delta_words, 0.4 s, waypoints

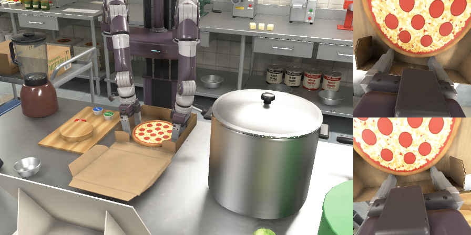R -181 801 1493, 12 99 -3, -35 1 -94, 94. L 17 801 1425, -12 99 5, 34 0 94, 94. Base. Camera 1681, 0 45 89, 100 -1 0

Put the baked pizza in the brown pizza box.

R left 5 up 7 away 1 tipaway 2 tipleft 7 close 1 L right 3 up 8 near 2 tipnear 3 tipright 7 B500500500
